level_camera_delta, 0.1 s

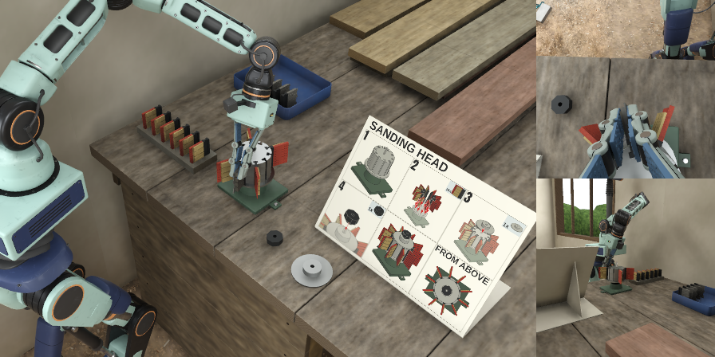R -40 978 1091, -19 92 -34, -89 -2 46, 8. Base. Camera 1105, 2 68 74, 100 -3 0

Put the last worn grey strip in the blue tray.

R500472499500500500492 B500500500
